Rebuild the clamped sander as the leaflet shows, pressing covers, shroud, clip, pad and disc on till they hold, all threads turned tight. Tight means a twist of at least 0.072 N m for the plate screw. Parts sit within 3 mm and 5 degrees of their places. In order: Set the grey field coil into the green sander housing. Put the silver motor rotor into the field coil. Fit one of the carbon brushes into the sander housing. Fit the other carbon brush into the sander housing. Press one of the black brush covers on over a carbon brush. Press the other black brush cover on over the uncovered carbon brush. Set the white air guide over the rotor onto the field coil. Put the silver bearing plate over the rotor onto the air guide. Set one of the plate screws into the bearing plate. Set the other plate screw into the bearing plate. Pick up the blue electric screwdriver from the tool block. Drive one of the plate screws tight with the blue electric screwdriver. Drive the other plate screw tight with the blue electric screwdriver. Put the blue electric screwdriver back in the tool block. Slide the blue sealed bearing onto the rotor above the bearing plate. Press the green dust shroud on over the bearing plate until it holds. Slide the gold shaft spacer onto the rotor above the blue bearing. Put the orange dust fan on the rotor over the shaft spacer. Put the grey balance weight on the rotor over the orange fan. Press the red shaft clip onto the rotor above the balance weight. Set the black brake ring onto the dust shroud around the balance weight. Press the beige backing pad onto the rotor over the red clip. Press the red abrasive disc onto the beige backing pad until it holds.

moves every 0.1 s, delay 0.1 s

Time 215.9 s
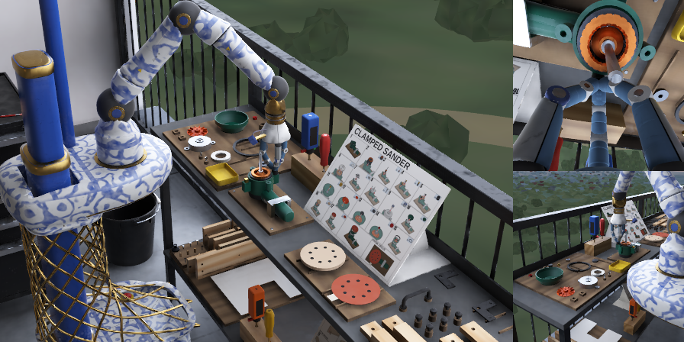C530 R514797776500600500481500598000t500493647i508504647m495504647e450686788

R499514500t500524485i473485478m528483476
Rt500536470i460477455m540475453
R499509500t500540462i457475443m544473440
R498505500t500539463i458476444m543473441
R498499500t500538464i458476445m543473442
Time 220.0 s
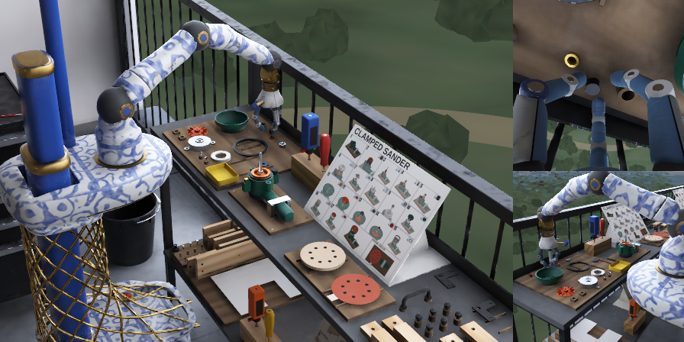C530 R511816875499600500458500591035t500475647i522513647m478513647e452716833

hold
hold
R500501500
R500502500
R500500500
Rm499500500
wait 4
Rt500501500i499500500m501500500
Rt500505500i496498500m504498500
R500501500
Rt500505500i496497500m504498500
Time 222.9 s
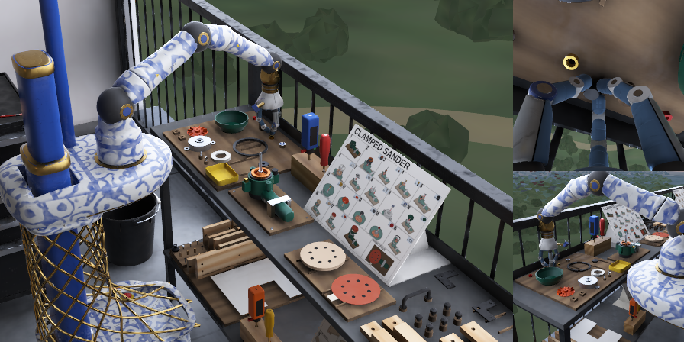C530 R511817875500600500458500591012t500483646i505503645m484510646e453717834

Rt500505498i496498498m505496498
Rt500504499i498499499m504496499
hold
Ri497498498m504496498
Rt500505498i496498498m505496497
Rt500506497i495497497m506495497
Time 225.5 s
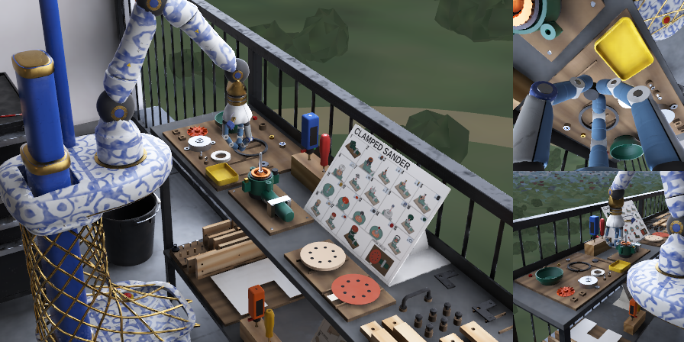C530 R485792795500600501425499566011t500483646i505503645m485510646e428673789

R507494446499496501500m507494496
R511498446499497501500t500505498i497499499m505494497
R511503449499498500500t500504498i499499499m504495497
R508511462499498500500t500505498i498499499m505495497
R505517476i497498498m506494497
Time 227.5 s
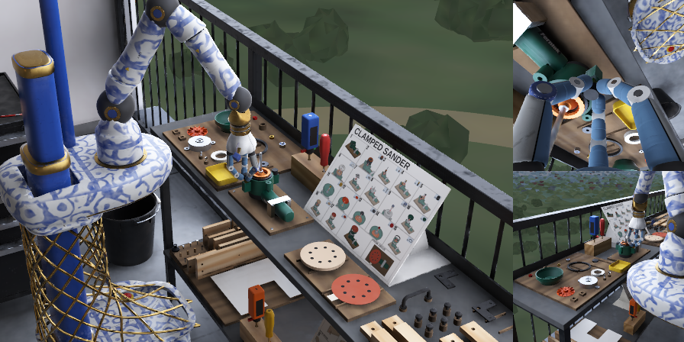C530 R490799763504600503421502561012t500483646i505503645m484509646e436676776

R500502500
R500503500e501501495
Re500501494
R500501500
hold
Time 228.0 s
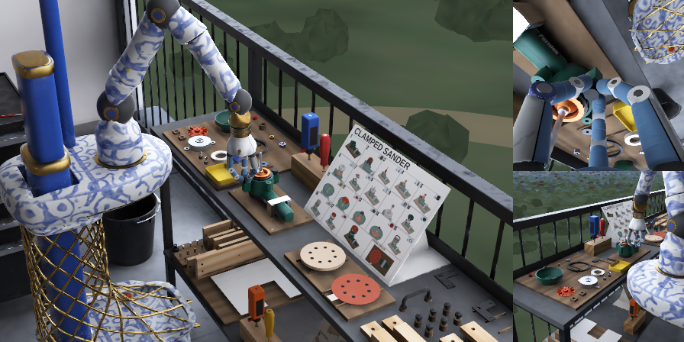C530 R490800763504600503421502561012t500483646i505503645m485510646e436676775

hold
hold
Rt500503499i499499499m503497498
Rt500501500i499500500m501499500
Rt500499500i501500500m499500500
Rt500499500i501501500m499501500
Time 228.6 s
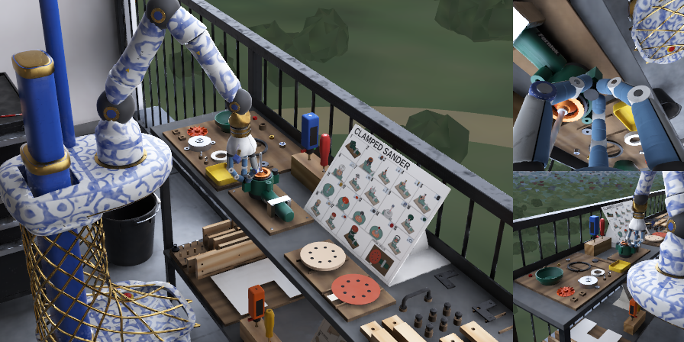C530 R490800763504600503421502561012t500482646i505503645m484510646e436676775

Rt500498500i502501500m498501500
Rt500497500i503502500m498501500
Rt500494500i508504500m495503500
Ri513507501m496502500
Rt500498500i512507501m497501500
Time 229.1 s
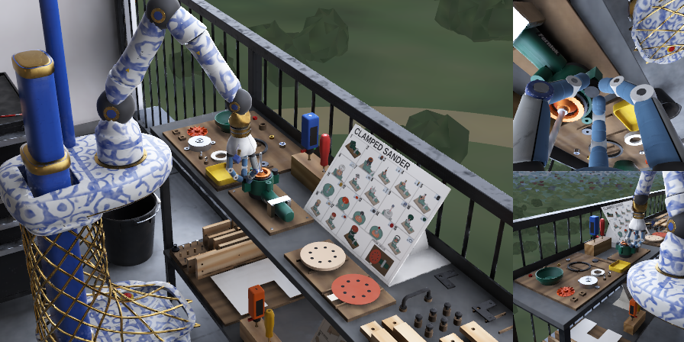C530 R490800763504600503421502561020t500478646i509505645m481512646e436676775

Rm500499500
R500499500
R500496500
R500491500
R500488500
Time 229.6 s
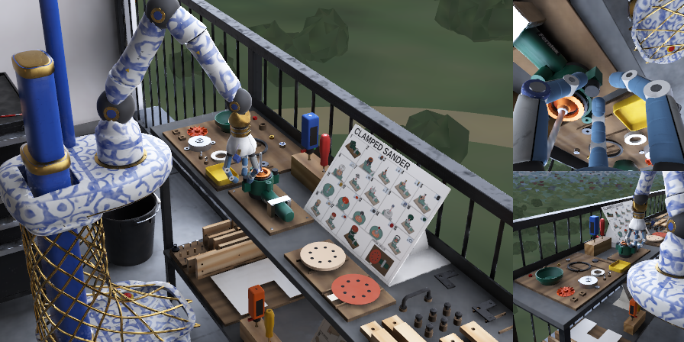C530 R490800763504600503421502561032t500476646i520512646m479512646e436676775

R500488500
R500493500
Rm500500501
hold
hold
Rt500503500i498499500m503498500
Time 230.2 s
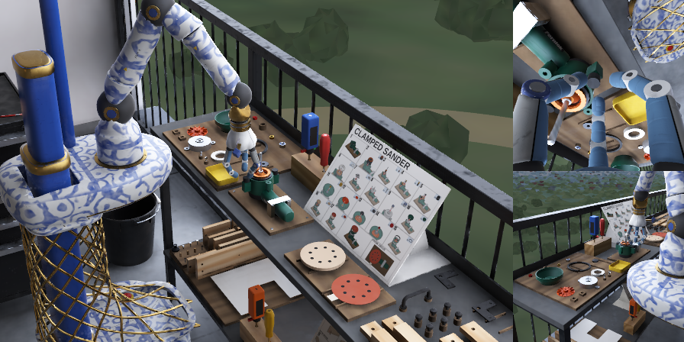C530 R490796763504600503421502561032t500476646i521512646m479512647e433675775

Rt500505500i496498500m505497500
hold
Rt500505500i496498500m505497500
Rt500505500i496498500m505497500
Ri496497500m505497500
Rt500505500i496497500m505497500
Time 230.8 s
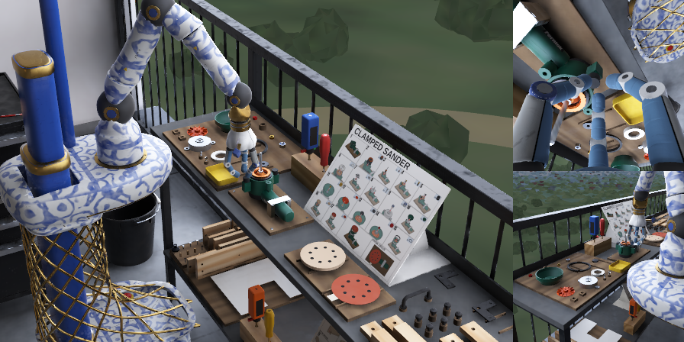C530 R490796763504600503421502561019t500483646i516509647m485508647e433675775

Rt500505500i496497500m505497499
Ri496498500m505497499
Rt500505500i496498500m505497500
Rt500505500i495498500m504498500
Rt500505500i495497500m504498500
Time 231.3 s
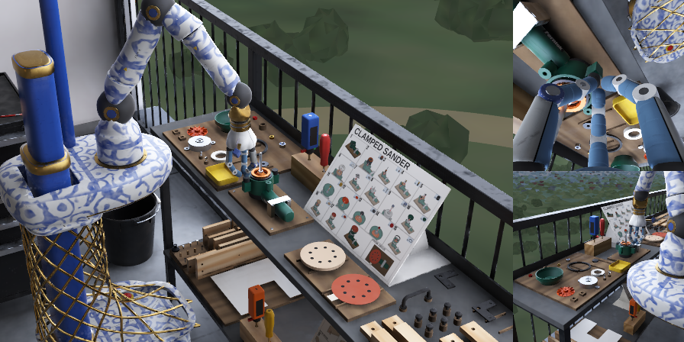C530 R490796763504600503421502561005t500490646i510506647m493504647e433675775

R501500500t500505500i495497500
R505500502499500503500t500502499i497498498m503498498
R508502504498500505500t500505497i494496496m507495496
R507507504498500503500t500506497i494496496
R503510502
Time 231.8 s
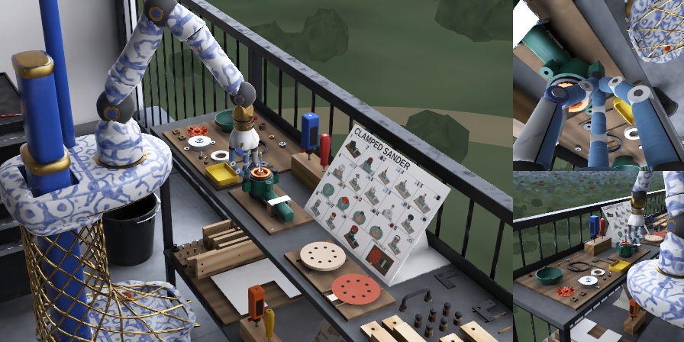C530 R492796764501600501421500561000t500493647i507504647m494504647e435676776

R500511500
R499513499t500514493i483490490m517489489
Rt500529480i466481469m534479468
R499511500t500539464i456475445m544474443
R499507500t500539462i457475442m544473440
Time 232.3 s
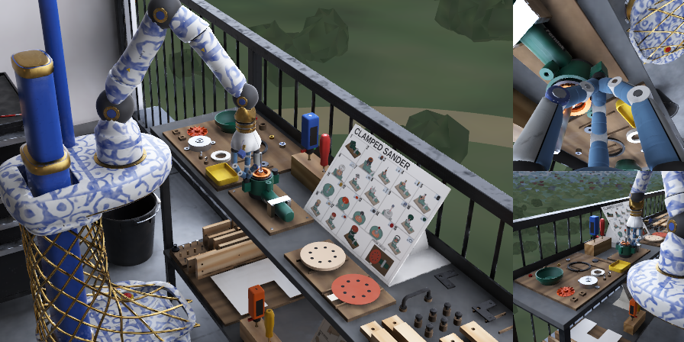C530 R492798764501600501421500561000t500495647i506503646m495504647e438677776

R499503500t500539463i457475443m543473441
R499497500t500538464
R499493499
R499493499
R500497500
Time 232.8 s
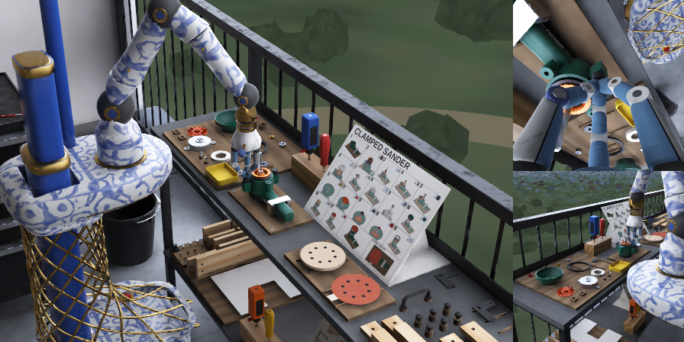C530 R492797764500600501421500561000t500496646i505503646m496504646e437677776

hold
hold
R492489509500498500500t500537466i458476446m542474444
R484480520500495500500t500519482i472484470m528482469
R474485532500492500500t500487498i502502495m499500494
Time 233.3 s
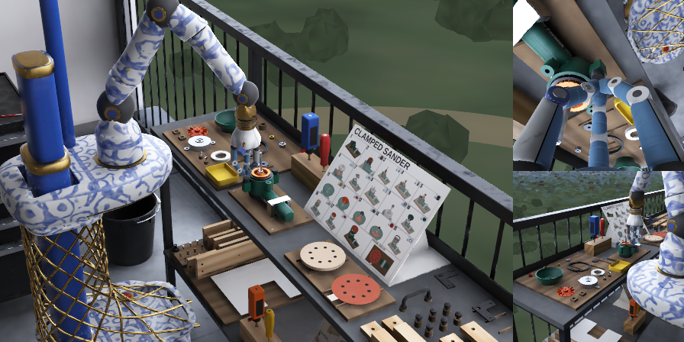C530 R491795765500600501420500560000t500496646i505503646m496504646e434675777

R469499541500490501500t500459501i535520501m464520501
R470508547500488501500i537523503m462523503
R473511550500487500500t500469502
R479512552500486500500i514508500m485509500
R484513554501485501500
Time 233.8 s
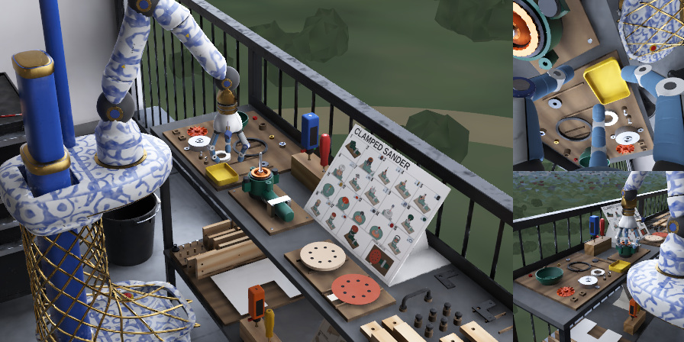C530 R477794787500600500410500544071t500456647i538522647m463522648e423670783

R488515555501484501500t500499500
R492515556501483500500m500500499
R494516556501483500500
R495517554501484500500t500501500i499500500m501499500
R496518543501487500500m500499500
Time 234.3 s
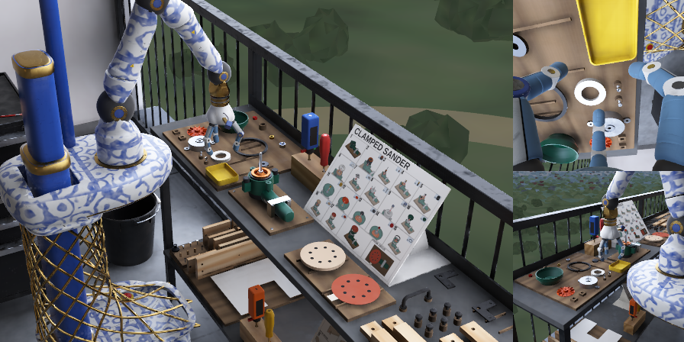C530 R470801815500600500401500516081t500451647i542524647m459525647e428673792

R497517530501491500500
R499511515
R500504505501499500500
hold
hold
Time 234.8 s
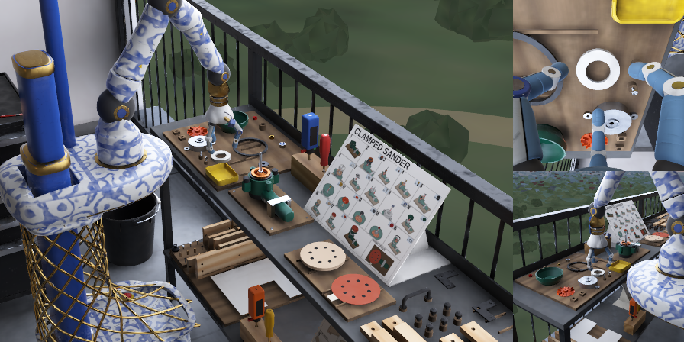C530 R469808829500600500400500502080t500452647i541524647m459524647e434678800

R500500500500500500500
R500502500
R501512499
R502522498
R502523498
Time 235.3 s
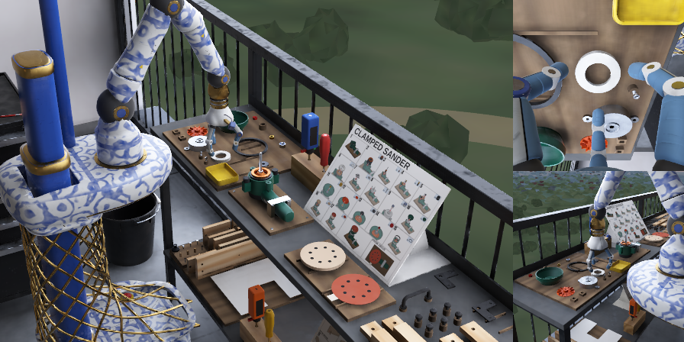C530 R469811829500600500400500502080t500452647i541524647m459524647e436679801

R500518499
R500510500
hold
R500501500
Ri500499500
Rt500503500i498498500m502499500
Rt500505500i496497500m504498500
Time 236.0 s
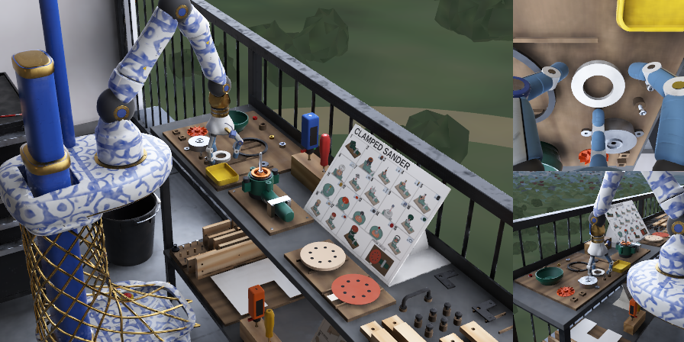C530 R469817828499600500400499502080t500452647i541524647m459524646e441683804

R500500500t500505500
Rt500505500m504498500
Rt500505500i496498500m504498500
Rt500505500i496498500m504498500
Rt500505500i496498500m504498500
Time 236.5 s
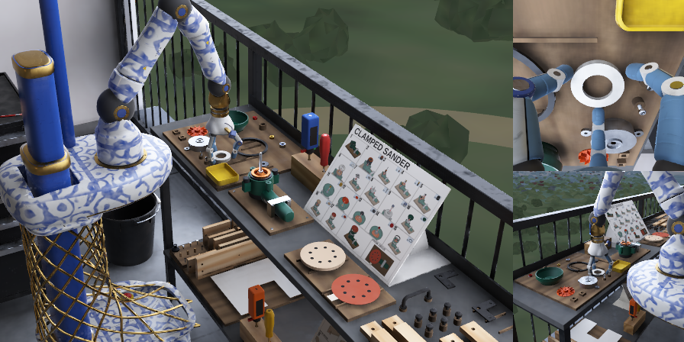C530 R469817828499600500400499502070t500459647i539522647m462522646e441683804

Rt500505500i496498500m504498500
Rt500505500i496498500m504498500
Rt500505500i496498500m504498500
Rt500502500i496498500m501500500
Rt500503499m503498499
Rt500506498i492495498m508495498
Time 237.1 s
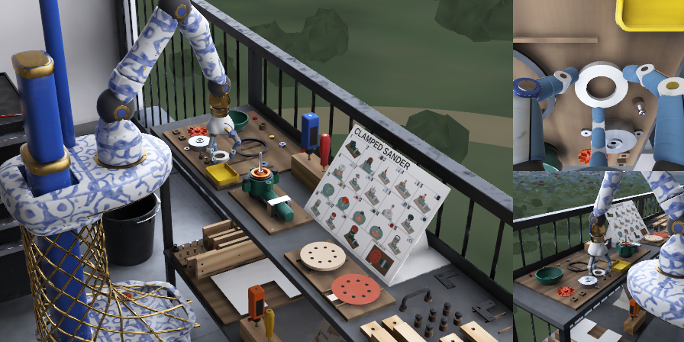C530 R469817828500600500400500502060t500466647i535520647m466520646e441683804

R501499500t500509497i488493497m512493497
R502491498500501500500e493494497
R504480494500502500500e487489491
R507471487500505500500e483484483
R511466480500507500500e481483478
R515462474500510500500e479483477
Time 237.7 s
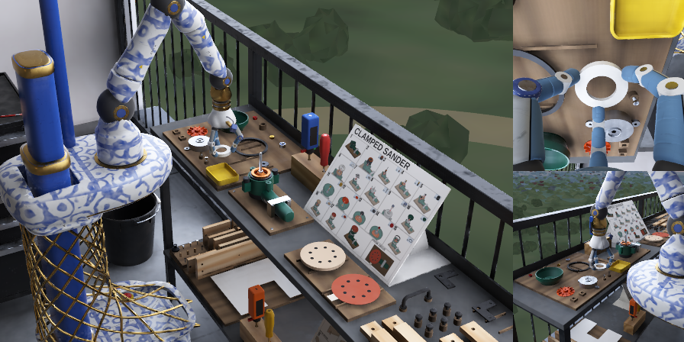C530 R472808825500600500400500507057t500467646i534520646m468519646e436679800

R518459470500512500500e477485477
R519457468500512500500
R519457467500512500500
R519457467499512501500
R520458467499512501500
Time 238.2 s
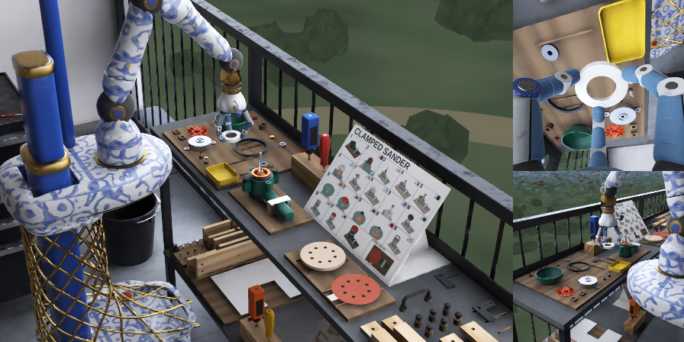C530 R481786809500600501404500528057t500467646i534520646m468519646e424671788

R520459467499512500500
R520460466499512500500
R521461465499511500500
R522463463500510500500
R522467461500510500500
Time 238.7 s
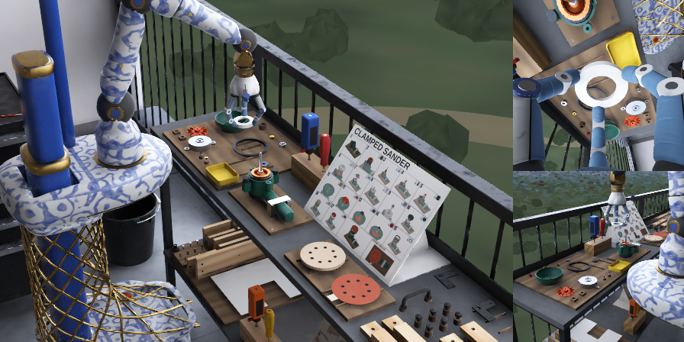C530 R492765791500600501412500547057t500467646i534519646m468519646e418669783

R523475459499509500500
R521499463499506500500
R518525469499504500500
R512544478500503500500
R507553487500502500500
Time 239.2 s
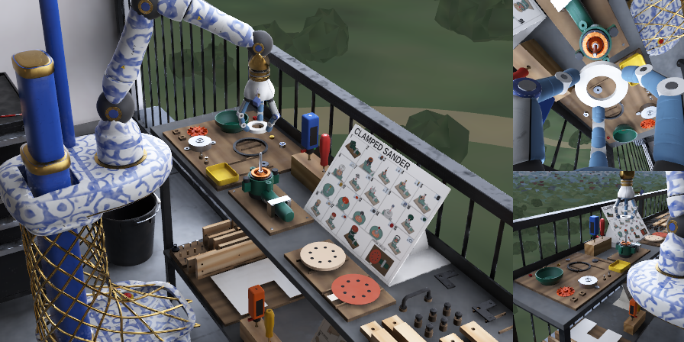C530 R502764772500600500418499558057t500467646i534519646m468519646e426671780

R503557494
R502555497
R501547499
R499536500
R499519501
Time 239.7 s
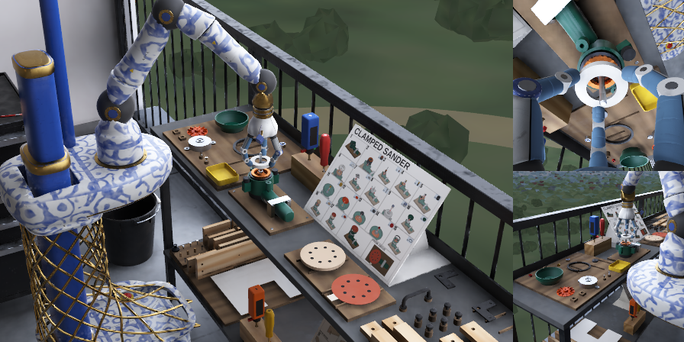C530 R504791769499600501419499559057t500467646i534519646m468519646e440678778

R499506500
R500500500
hold
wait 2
R500504500
R500508500500500501500
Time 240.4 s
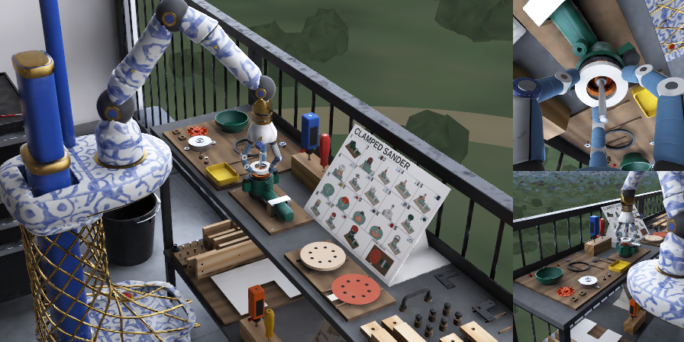C530 R504794770500600500419500559057t500467646i534519646m468519646e442680778

R500510500
R500509500
R500505500
hold
R500500500
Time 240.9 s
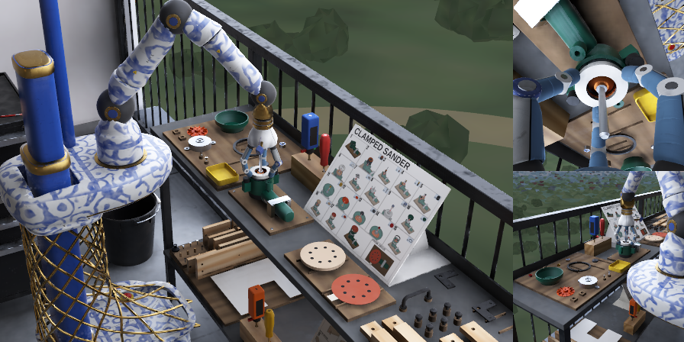C530 R504798770499600500419499559057t500467646i534519646m468519646e445681778

hold
Rt500506499i491496498m508496498
Rt500502500i497498500m503499500
Rt500499500i501500500m499500500
Rt500499500i501501500m499501500
Rt500498500i502501500m498501500
Rt500498500i502501500m498501500
Rt500492500i505503500m495503500
Rt500488500i508505500m492504500
Ri508505500m494503500
Ri509505500
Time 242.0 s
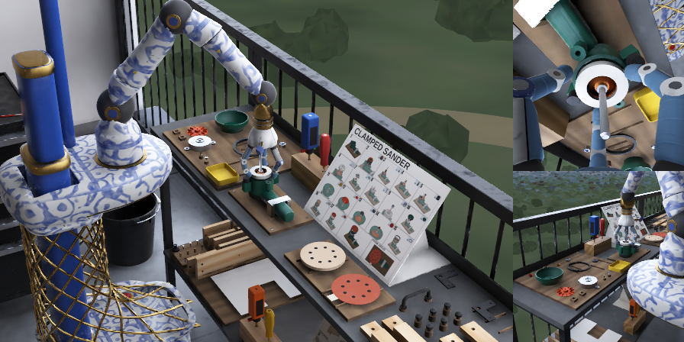C530 R504798770499600500419499559073t500456647i538522646m460523647e445681778

Ri507504500
Rt500499500
R500499500
R500492500
R500484500i498499500
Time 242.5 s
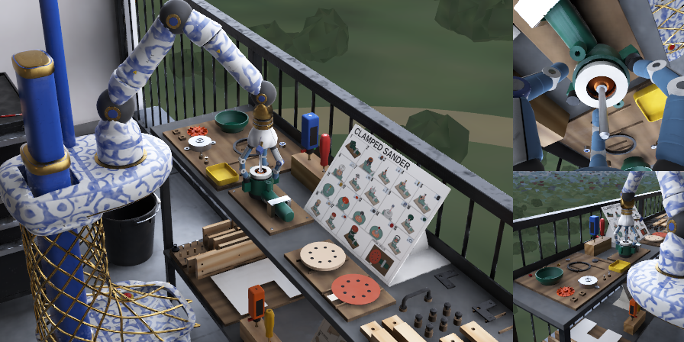C530 R504798770499600500419499559084t500452647i546527647m459524646e445681778

R500472500i496498500
R500463500i495497500
R500460500
R500464500
R500478500e492495505
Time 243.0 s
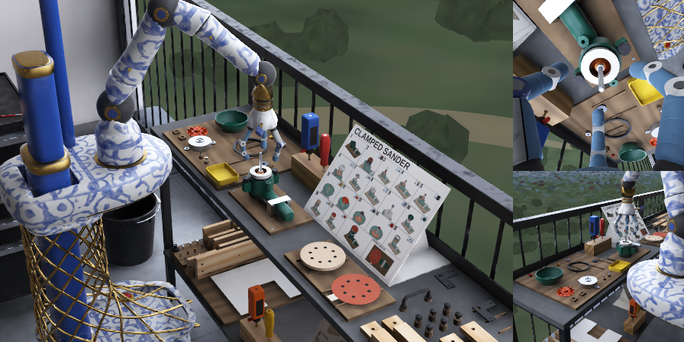C530 R504781770499600500419499559080t500452647i542524647m459524646e437676778

R500492500e499499504
hold
hold
R491502515500501500500t500497500i502501500m498502500
R482504531t500494500i505503500m495503500
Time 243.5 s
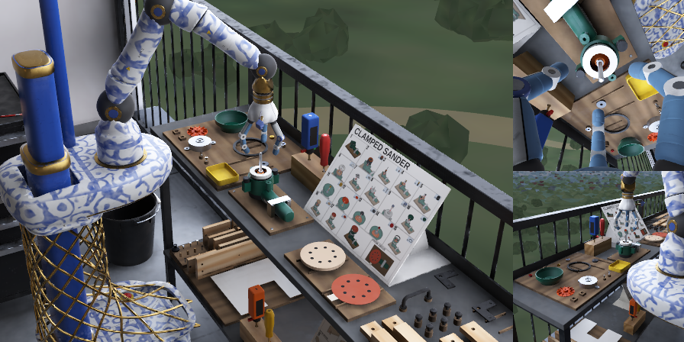C530 R504777770499600501419499559080t500452647i542524647m459524646e435675779

R475506542499502500500t500495500
R473508546500503500500i503502500
R472509548500503500500
R470510548500503500500
R470512547501503500500
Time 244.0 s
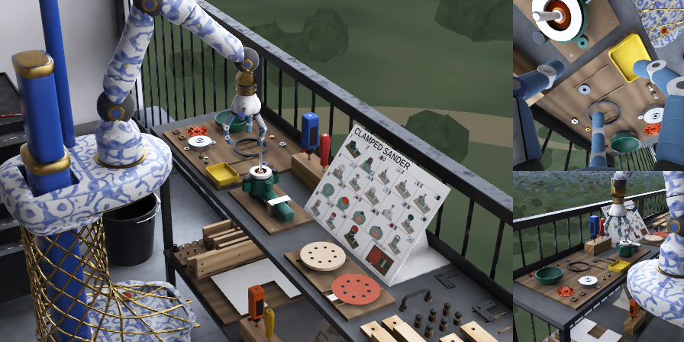C530 R490782793499600499422500562090t500447647i546527647m454526646e426672785

R470513546501504500500
R470514546501504501500
R470515546500505500500
R470517545500505500500
R469519544501505500500
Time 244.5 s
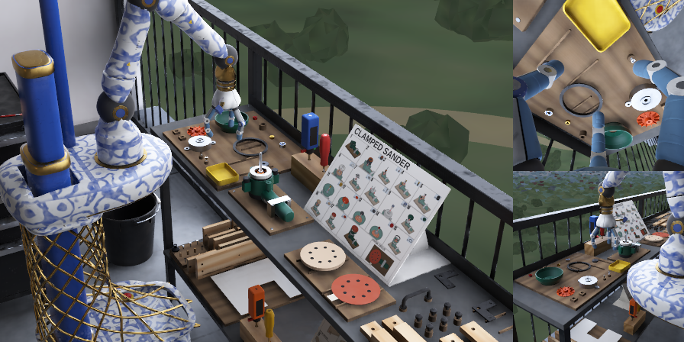C530 R474789817500600499427500568091t500447647i546527647m454526646e421671791

R469520544501506500500
R469520543501506500500
R469520543501506500500
R470521541501506500500
R475518535501505500500
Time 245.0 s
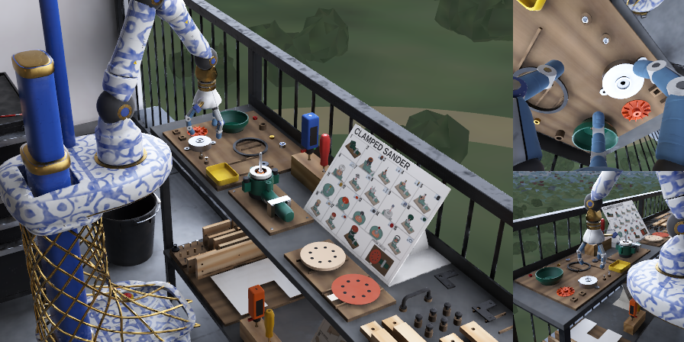C530 R457800839500600500435500576091t500447647i546527647m454526646e422673802

R481513526501504500500
R490507514
R496502505
hold
hold
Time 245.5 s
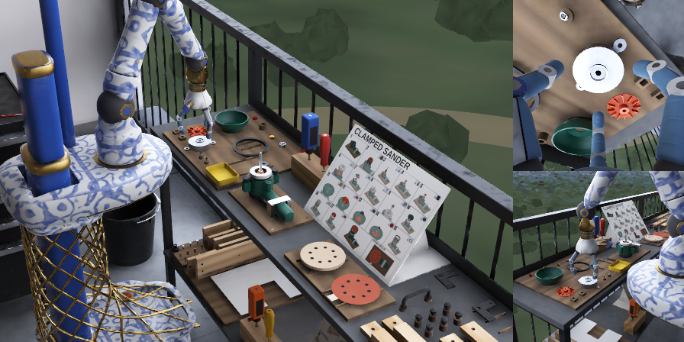C530 R451805849500600500438500579091t500447647i546527647m454526646e423676810

hold
hold
R501508499
R500516499
R500521499
R500520500
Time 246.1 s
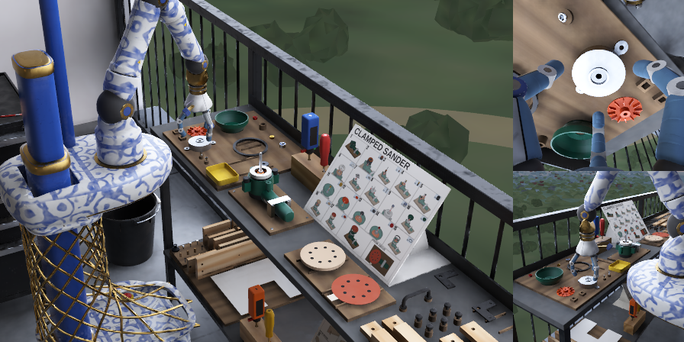C530 R451808848500600500438500579091t500447647i546527647m454526646e425678812

R500516500500500500500
R500512500
hold
R500502500
hold
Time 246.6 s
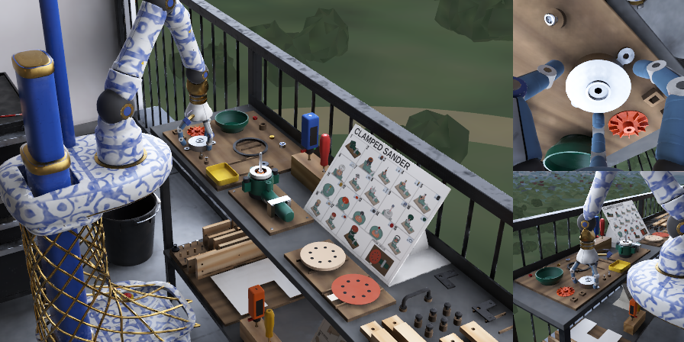C530 R451815848500600500438500579091t500447647i546527647m454526646e429681816

hold
Rt500503500i498498500m503499500
Rt500505500i496497500m505497500
Rt500505500
Rt500505500i496498500m504497500
Rt500505500i495498500m504497500
Rt500505500i496498500m504498500
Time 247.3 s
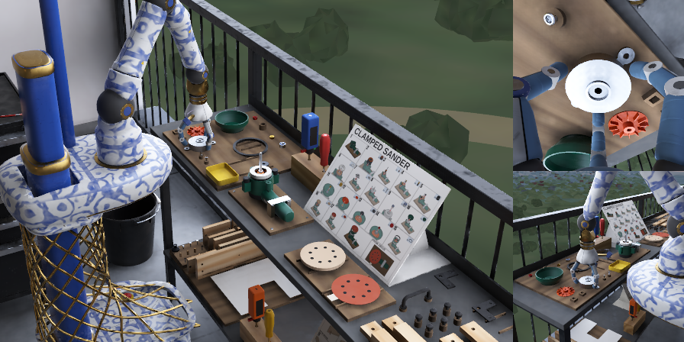C530 R451815848500600500438500579081t500452647i542524647m458524646e429682817

Rt500505500i496498500m504498500
Rt500499500i499500500m500501500
Rt500504499i494497499m505497499
Rt500509498i489493498m511493498
Rt500513498i485491497m516491497
hold
Rt500511498
hold
Rm514491497
R500498499
R501490498500501500500
R503482496500503500500
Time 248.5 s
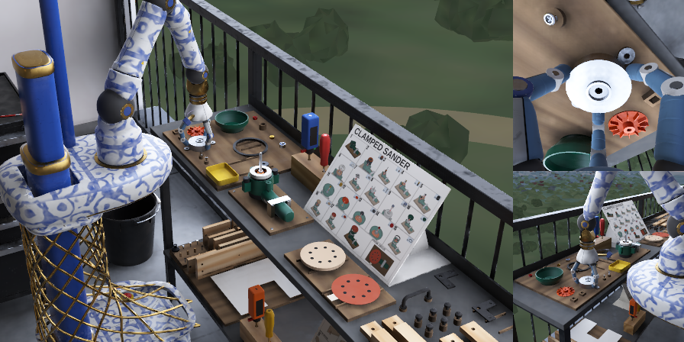C530 R451815848500600500438500579072t500457646i538522646m462522646e429681816

R506478492500506500500
R509478487500509500500
R513478481500512501500
R516479476500515501500
R517481474500517500500
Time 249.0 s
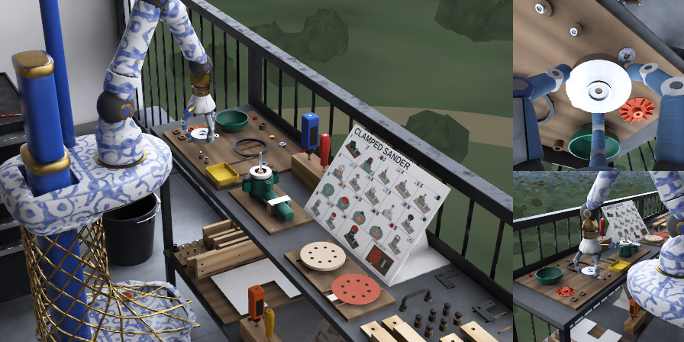C530 R455805843500600501449499586072t500457646i538522646m462522646e425676808

R518482473499518500500
R518483473499519500500
R519484473500519500500
R519484473500518500500
R519484473499518500500
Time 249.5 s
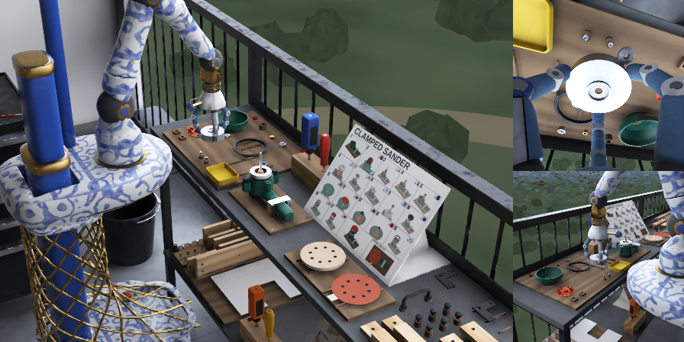C530 R464796829499600501480499598072t500457646i538522646m462522646e421672798

R518484473499518500500
R518484472499518500500
R519484472500518499500
R519484473500518499500
R518484472499518500500
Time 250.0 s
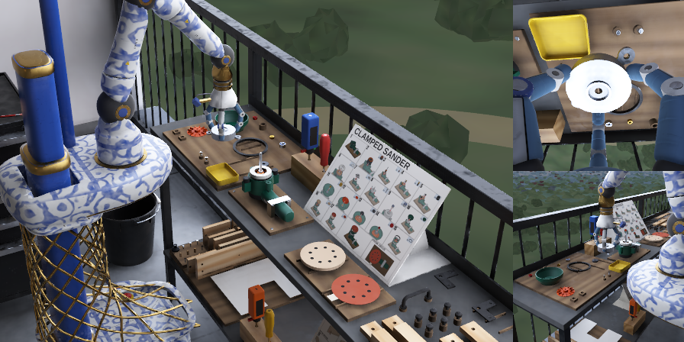C530 R474788815500600501512499599072t500457646i538522646m462522646e419670792

R519484472499518500500
R520484471499518500500
R520484470500518500500
R521484468500519500500
R522484466499519500500e507502499
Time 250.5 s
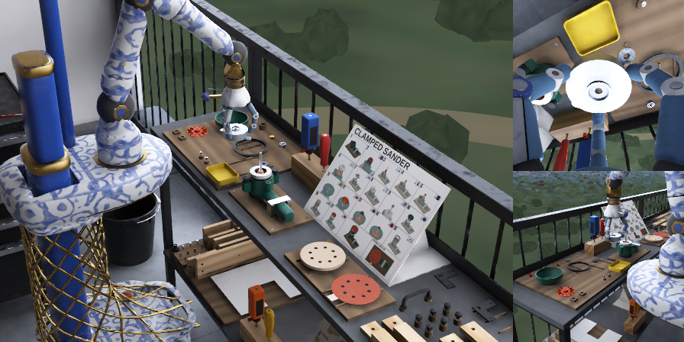C530 R484779800500600501544500590072t500457646i538522646m462522646e419670788

R524485462499518500500e510503500
R525486460499517499500
R526490456499515499500
R526496457499513500500
R520506468500510500500
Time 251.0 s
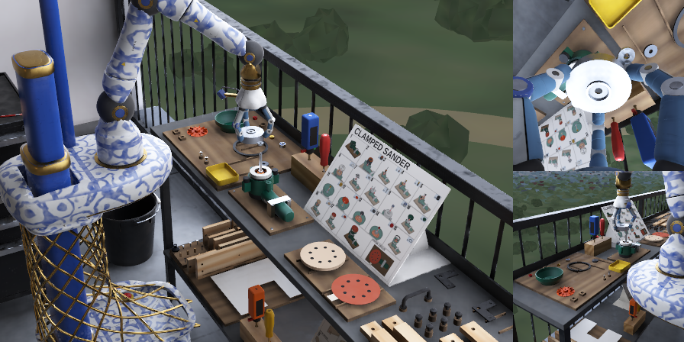C530 R497772780500600500570500571072t500457646i538522646m462522646e426672787

R512514480500506500500
R504512491
hold
hold
hold
